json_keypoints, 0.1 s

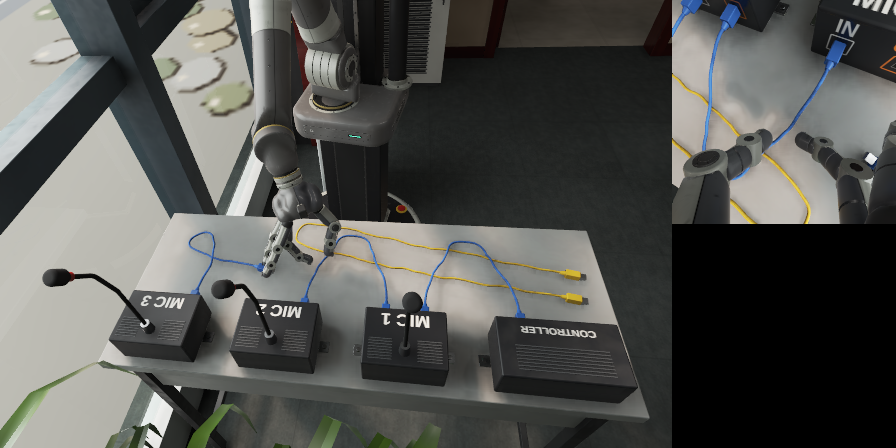R 526 104 48, 31 36 -88, 57 -81 -13, 27, tips 0 -27 176, 30 123 159, 0 24 178, -30 122 159. Base. Camera 1075 401 831, -61 -27 -74, -32 95 -8
{"arm": {"points": [489.1, 61.2, 154.0, 512.4, 123.2, 51.1, 539.4, 85.0, 45.0], "thumb": [0.0, -26.5, 176.1], "index": [30.3, 122.8, 158.8], "middle": [0.0, 24.0, 178.0], "ring": [-30.3, 121.8, 159.1]}, "base": [0.0, 0.0, 0.000]}

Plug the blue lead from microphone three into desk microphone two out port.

{"arm": {"points": [492.3, 52.6, 168.8, 514.4, 115.6, 66.2, 542.0, 77.6, 59.8], "thumb": [0.0, -26.1, 175.7], "index": [30.3, 125.3, 156.3], "middle": [0.0, 23.6, 177.6], "ring": [-30.3, 120.9, 159.5]}}
